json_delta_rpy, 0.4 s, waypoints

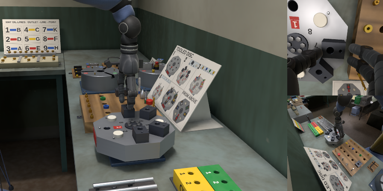R 473 -714 949, 0 0 -100, 40 92 0, 54, tips 0 -38 176, 15 38 178, -15 38 178. Camera -167 -1609 1356, 59 74 -33, 79 -61 3

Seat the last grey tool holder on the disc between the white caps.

{"arm": {"position": {"x": 79.5, "y": 135.2, "z": 14.1}, "rotation": {"roll": 0.1, "pitch": 0.2, "yaw": 0.0}, "grip": 0.37, "thumb": {"thumb_x": 0.0, "thumb_y": -2.1, "thumb_z": 0.0}, "index": {"index_x": 0.0, "index_y": -0.2, "index_z": -0.1}, "middle": {"middle_x": 0.0, "middle_y": 0.9, "middle_z": 0.0}}}
